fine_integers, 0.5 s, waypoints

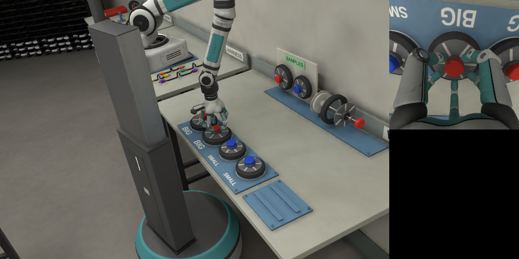R 195 -173 74, 0 0 -100, 90 44 0, 59, tips 0 -37 146, 35 -11 146, 22 30 145, -21 31 146, -36 -12 146. Base. Camera -650 -1320 957, 45 72 -53, 77 -61 -17
19504,-17350,7414,-16579,-26663,-11,5897,0,-3732,14580,3545,-1092,14583,2228,3020,14536,-2133,3098,14609,-3585,-1207,14617,0,0,0

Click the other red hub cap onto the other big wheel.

20215,-18181,14246,-16521,-26692,-14,7990,0,-4716,14620,4526,-1454,14634,2827,3923,14645,-2782,3829,14661,-4607,-1438,14687,-9,-11,1
